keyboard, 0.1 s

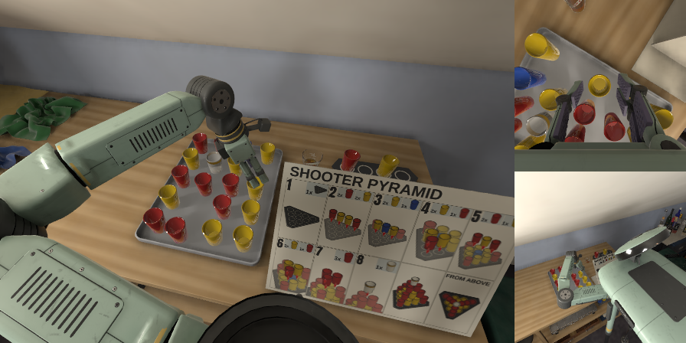R -6 467 425, 33 94 10, 30 0 -95, 57. Base. Head 12 48. Camera 585, 0 74 67, 100 0 0

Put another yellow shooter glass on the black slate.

> f4
